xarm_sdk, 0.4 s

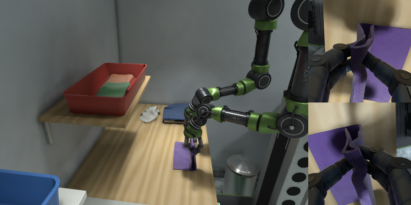R 385 -116 118, -14 0 -99, -98 11 14, 0, tips 0 -11 145, 12 3 147, -12 6 148. L 383 74 117, -14 1 -99, 99 2 -14, 0, tips 0 7 146, 12 -7 147, -12 -7 148. Base. Camera 469 963 806, 13 -89 -43, -99 -14 0
right.set_servo_cartesian([384.7, -115.9, 117.9, 172.1, -0.7, -96.5])
right.set_gripper_position(0)
right.move_thumb(0.0, -11.0, 145.1)
right.move_index(11.5, 3.4, 146.7)
right.move_middle(-11.5, 5.5, 147.6)
left.set_servo_cartesian([383.4, 74.2, 116.9, -172.1, -0.9, 91.1])
left.set_gripper_position(0)
left.move_thumb(0.0, 7.1, 145.9)
left.move_index(11.5, -6.7, 147.4)
left.move_middle(-11.5, -7.2, 147.6)
base.move(0.0, 0.0, 0.0)

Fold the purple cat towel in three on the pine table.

right.set_servo_cartesian([387.0, -116.2, 118.7, 171.0, -1.1, -96.7])
right.move_thumb(0.0, 22.4, 123.5)
right.move_index(11.5, -22.7, 130.6)
right.move_middle(-11.5, -22.4, 130.9)
left.set_servo_cartesian([386.2, 74.4, 118.6, -171.1, -1.2, 91.3])
left.move_thumb(0.0, -27.7, 121.9)
left.move_index(11.5, 20.8, 131.1)
left.move_middle(-11.5, 21.2, 130.8)
base.move(-0.1, 0.0, 0.0)
